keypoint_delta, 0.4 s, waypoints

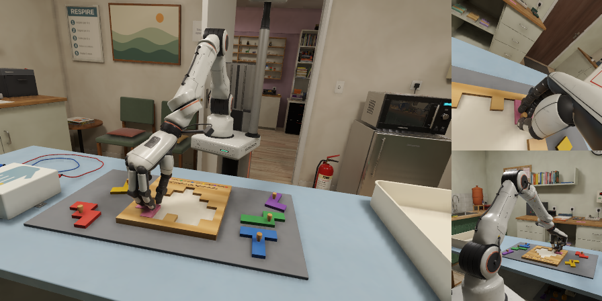R -181 355 567, -1 100 -2, -61 -2 -79, 7, tips 21 50 177, 34 79 178, 9 78 178, -14 58 86, -30 57 78. Base. Camera 404, 2 32 95, 100 -7 0

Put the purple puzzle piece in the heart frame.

R501485500508500512491500489t500495500i500508500m500509500r500498504l501498504 B500500500
